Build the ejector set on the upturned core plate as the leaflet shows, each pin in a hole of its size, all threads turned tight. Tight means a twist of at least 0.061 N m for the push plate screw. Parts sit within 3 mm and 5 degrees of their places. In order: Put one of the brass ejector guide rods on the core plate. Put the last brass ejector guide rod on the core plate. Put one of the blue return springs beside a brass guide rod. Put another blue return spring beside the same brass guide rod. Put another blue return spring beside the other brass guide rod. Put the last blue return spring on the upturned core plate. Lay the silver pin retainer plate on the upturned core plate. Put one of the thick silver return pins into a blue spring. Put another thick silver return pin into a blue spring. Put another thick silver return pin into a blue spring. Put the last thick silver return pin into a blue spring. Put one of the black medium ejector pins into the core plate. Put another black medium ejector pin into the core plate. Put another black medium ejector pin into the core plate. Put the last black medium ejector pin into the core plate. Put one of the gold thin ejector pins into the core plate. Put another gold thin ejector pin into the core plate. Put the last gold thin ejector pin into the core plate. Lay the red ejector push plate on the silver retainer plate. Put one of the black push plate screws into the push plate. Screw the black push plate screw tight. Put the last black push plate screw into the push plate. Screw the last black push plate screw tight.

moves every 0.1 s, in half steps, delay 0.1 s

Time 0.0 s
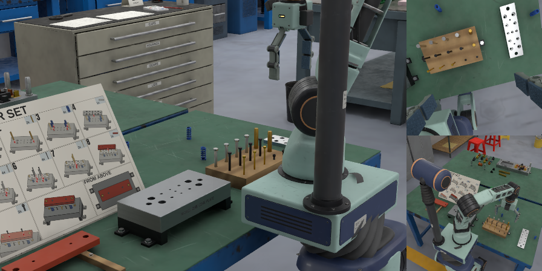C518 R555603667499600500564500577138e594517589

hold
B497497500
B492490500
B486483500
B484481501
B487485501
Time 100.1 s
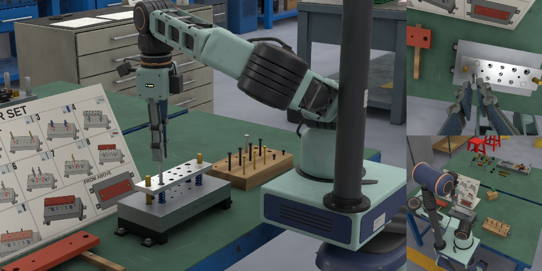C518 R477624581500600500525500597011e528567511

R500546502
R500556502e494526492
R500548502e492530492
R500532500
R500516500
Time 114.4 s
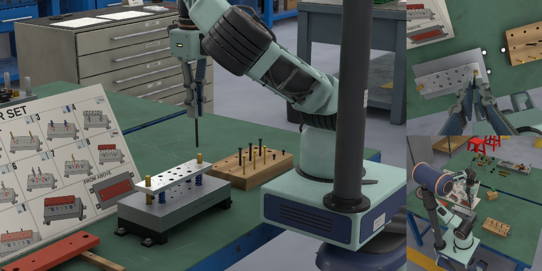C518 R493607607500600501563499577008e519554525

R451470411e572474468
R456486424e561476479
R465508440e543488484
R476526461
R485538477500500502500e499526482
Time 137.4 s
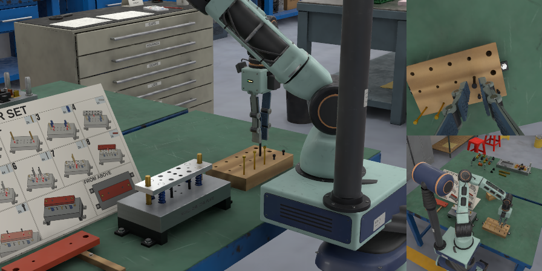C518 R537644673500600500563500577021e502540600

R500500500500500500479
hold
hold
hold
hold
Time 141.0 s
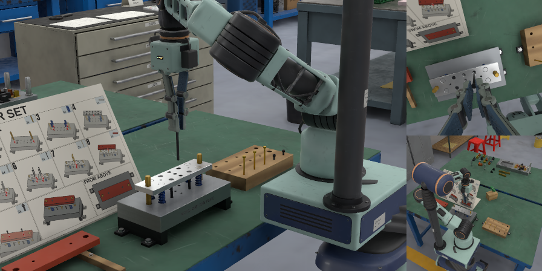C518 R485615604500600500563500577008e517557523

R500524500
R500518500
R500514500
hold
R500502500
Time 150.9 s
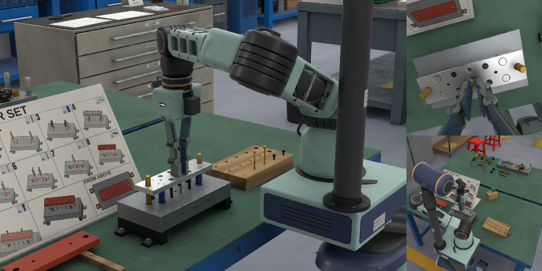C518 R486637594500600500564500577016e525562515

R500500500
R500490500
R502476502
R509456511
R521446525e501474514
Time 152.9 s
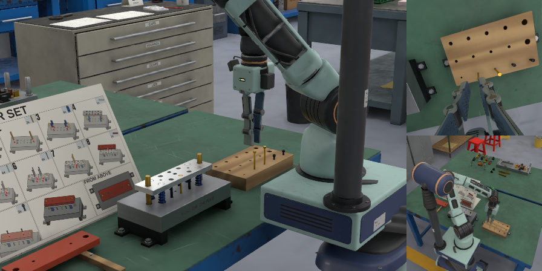C518 R531640648499600499564502577019e509533572

R504530504502498498500e493502516
R500514500e496502504
Re498502498
hold
hold
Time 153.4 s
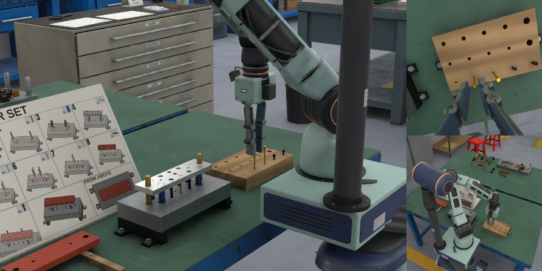C518 R531644648500600500563500577019e508533574

R500500500500502500481
hold
R500500502500500500500
hold
R500500500
hold
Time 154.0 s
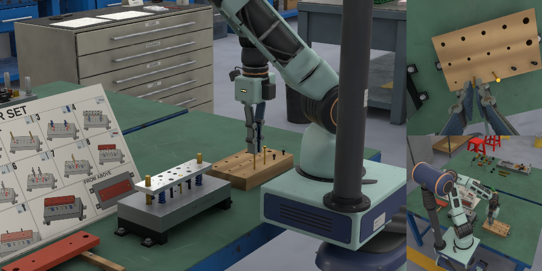C518 R531644648500600500564500577007e508533575

R500494500
R500482500
R498462500
R498438498
R491422489e511504450
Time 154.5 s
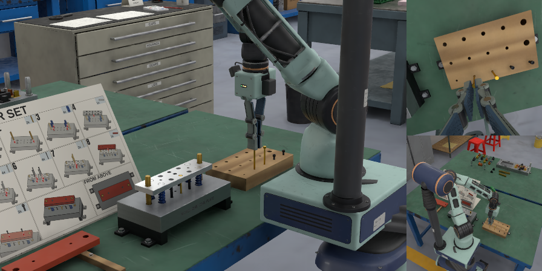C518 R531638648500600500564500577006e510532570

R477414475e507514434
R462424458e506522422
R447444441e504530416
R438462431e506536416
R434472426498500500500e510540418
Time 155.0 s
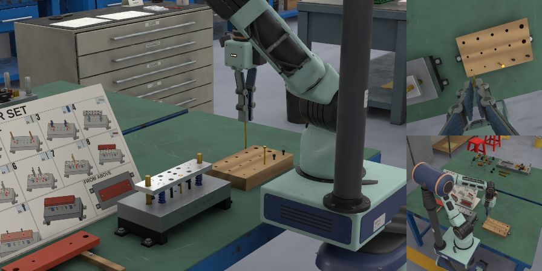C518 R522619638500600501564499577006e512539548

R432474424e514540423
R432476426e518538433
R432478426
R432476426
R430476424
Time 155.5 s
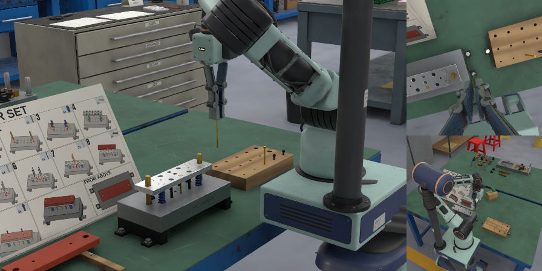C518 R503612618500600501564499577006e517550529

R432476426
R436482429e536504470
R441490435e535498476
R453504449
R470524468
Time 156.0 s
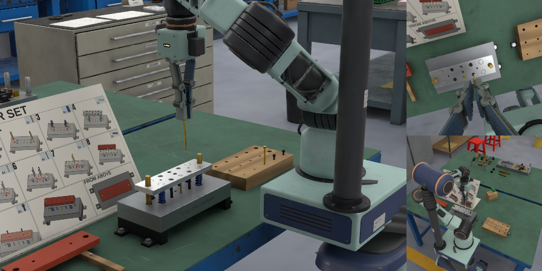C518 R487607599501600501564499577006e524554521

R485534483
R494532494
R498522498
R500510500
hold
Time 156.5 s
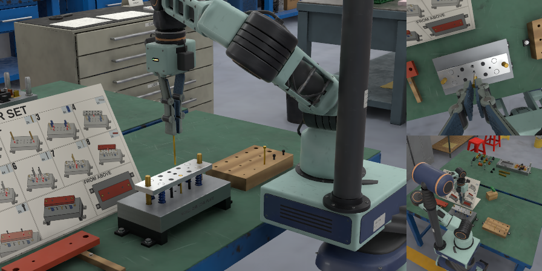C518 R483614596500600500564500577006e524557519

hold
R498510500
R496520500
R498524500
R500524502e494514494
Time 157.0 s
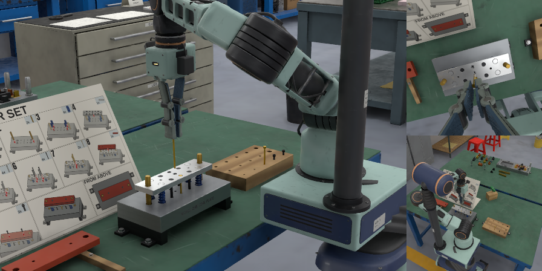C518 R483617595500600500564500577006e524558519

R500520500
R500516500
hold
hold
hold
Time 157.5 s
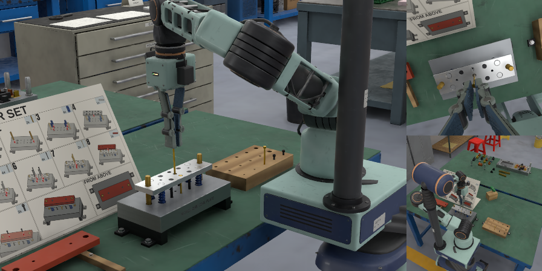C518 R483621596500600500564500577006e523559518

R500508500
R500520500
R500536500
R502548500
R502552500e492524492
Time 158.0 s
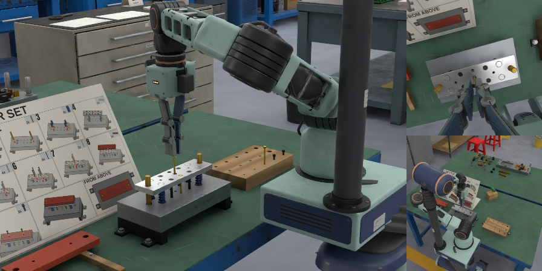C518 R483628596500600500564500577006e522562517

R502548500e490526491
R500536500
R500524500
hold
hold
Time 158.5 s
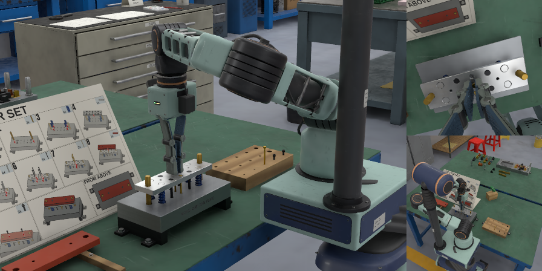C518 R483637595500600500564500577006e520566516

R500500500
hold
R500500500500500500510
hold
hold
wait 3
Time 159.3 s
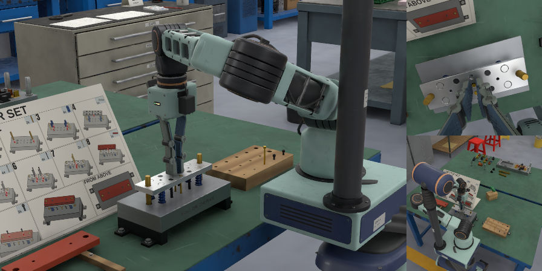C518 R483637595500600500564500577016e520566516

R498498500
R500488500
R504472504
R515454517
R530446536e495470520
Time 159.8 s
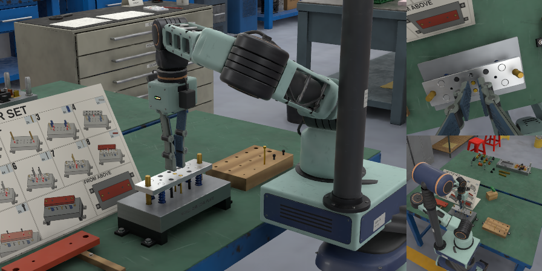C518 R485631597500600500564500577016e521562517

R551466557e484470529
R566494574500500500503e474468541
R572510580e467466550
R574514582e465464558
R572514580e465464566
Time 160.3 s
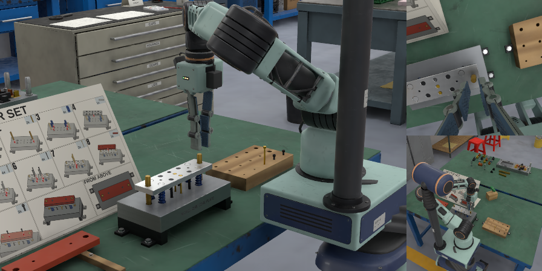C518 R502628616499600499564501577019e514552530

R572514580e464464574
R574514582e468462584
R574514582e471462591
R572514580e477464597
R574514582e485464605
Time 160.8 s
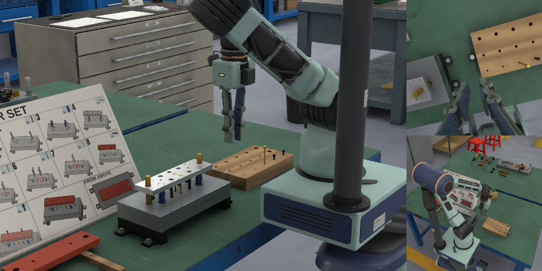C518 R522632638499600499564502577019e506541555

R572516582e492466610
R568520578e498472608
R555534563
R538546544502500498500
R521544523
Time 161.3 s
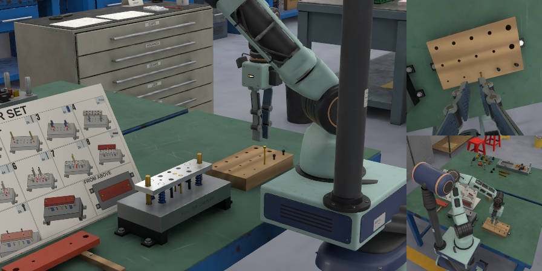C518 R537640656499600499564501577019e506534583

R508534508
R500518500
hold
hold
hold
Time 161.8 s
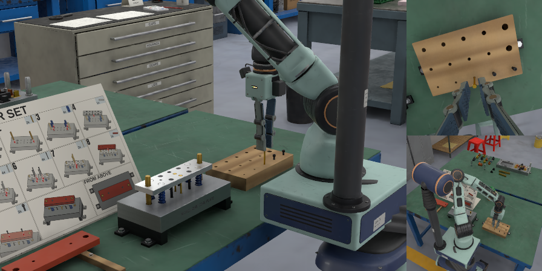C518 R538644657500600500564500577019e506534586

R500500500500500500481
hold
hold
hold
hold
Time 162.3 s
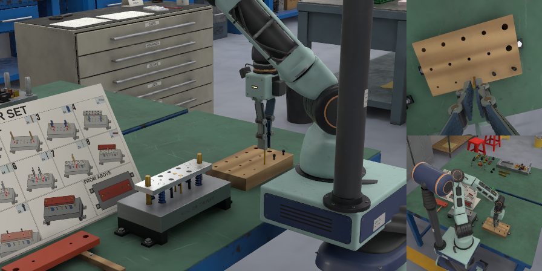C518 R538644657500600500564500577007e506534586

hold
R500498500
R500488500
R500474500e499500484
R498450500e501498474
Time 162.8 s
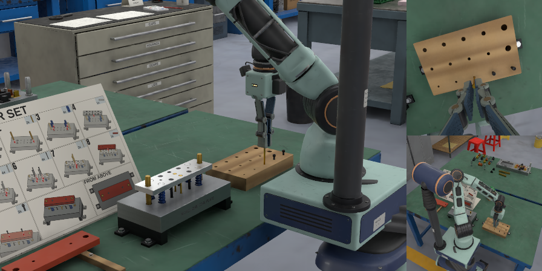C518 R538641657500600500564500577006e506534584

R496428498e508494462
R487418485e509496448
R471418470e504506432
R452436453e496518420
R439456439e495530412
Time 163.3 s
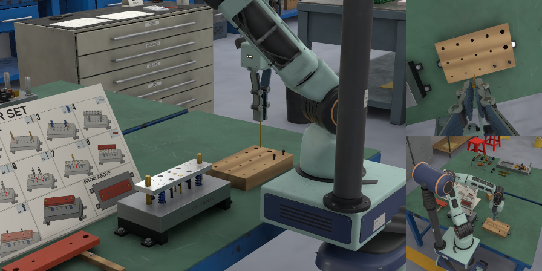C518 R532621651500600501564500577006e507535568

R432470430e497536410
R430478430498500500500e500538414
R428482428e506538418
R430484430e510538424
R430482428e514538431
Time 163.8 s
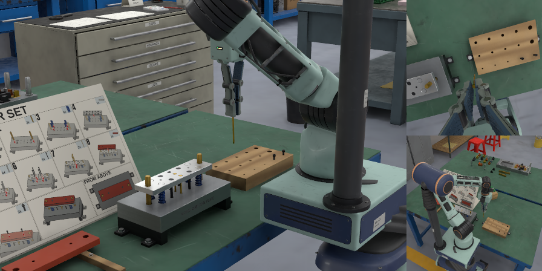C518 R513615632501600501564499577006e508546544

R428482428e517536435
R428482428e519534443
R430482428e519532449
R428482428e534510456
R428484430e542496462
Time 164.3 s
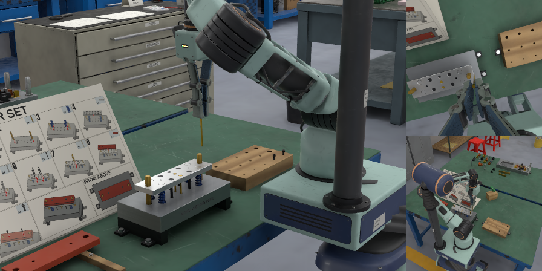C518 R494609613501600501564499577006e514555528

R433486432e536498470
R439494439e537488478
R454512456e529490485
R473526475500500502500
R487532489
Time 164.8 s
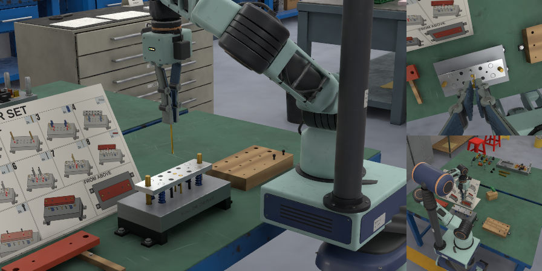C518 R481610599500600500564500577006e521554522

R496528496
R500516500
R500504500
hold
hold
R498510500
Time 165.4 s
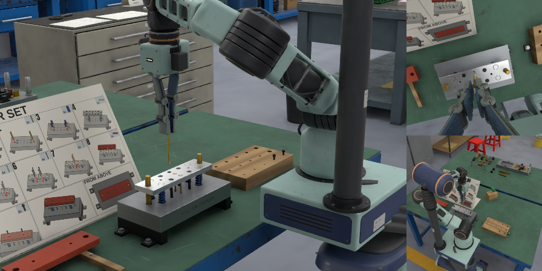C518 R480614598500600500564500577006e521556522

R498522500
R498526500
R500524500
R500520500
R500514500
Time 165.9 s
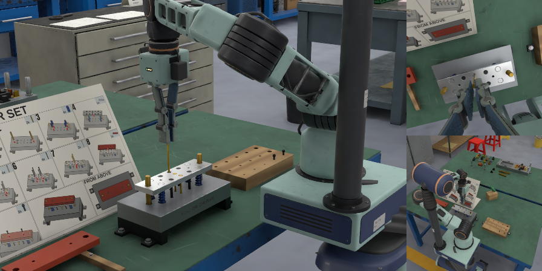C518 R480620598500600500564500577006e520557521

hold
hold
hold
R500510500e494508498
R500520500e492514496
R500536500
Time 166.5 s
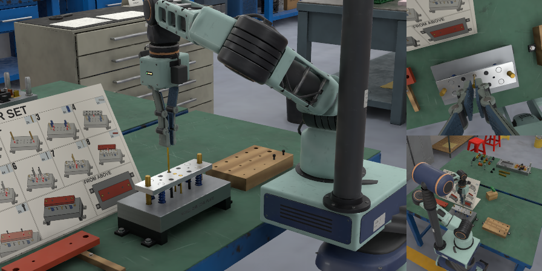C518 R480622598500600500564500577006e520559520

R500546500
R500550500
R502548500
R502536500e492518496
R500524500
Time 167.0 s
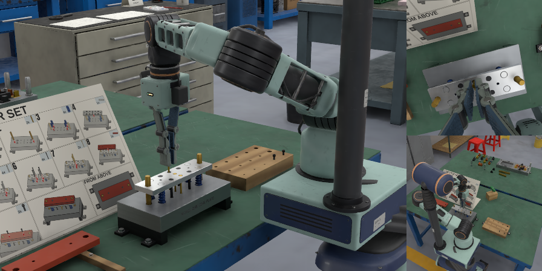C518 R480634598500600500564500577006e518563519

R500512500
hold
hold
R500500500500500500510
hold
